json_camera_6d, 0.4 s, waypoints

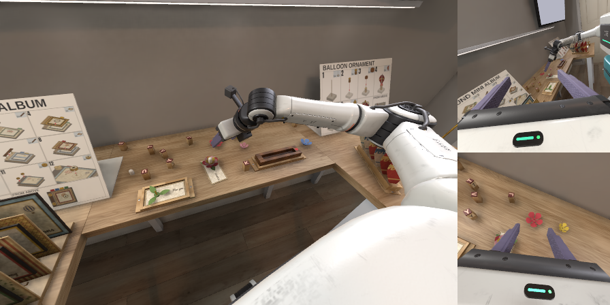R -20 -49 580, -36 22 90, 82 -38 42, 75. L -426 81 112, 59 -49 65, 78 55 -29, 128. Base. Head -29 42. Camera 415, 0 -74 -67
{"right": {"position": [-0.020, -0.049, 0.580], "rotation": [-0.440, -0.897, 0.044, 0.821, -0.382, 0.424], "gripper": 0.075}, "left": {"position": [-0.426, 0.081, 0.112], "rotation": [0.212, -0.678, -0.704, 0.782, 0.550, -0.294], "gripper": 0.128}, "base": [0.000, 0.000, 0.000], "head": [-0.504, 0.732]}

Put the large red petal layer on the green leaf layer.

{"right": {"position": [-0.045, -0.064, 0.616], "rotation": [-0.440, -0.897, 0.043, 0.822, -0.383, 0.421], "gripper": 0.075}, "left": {"position": [-0.426, 0.081, 0.113], "rotation": [0.212, -0.678, -0.704, 0.782, 0.550, -0.294], "gripper": 0.128}, "base": [0.000, 0.000, 0.000], "head": [-0.503, 0.730]}
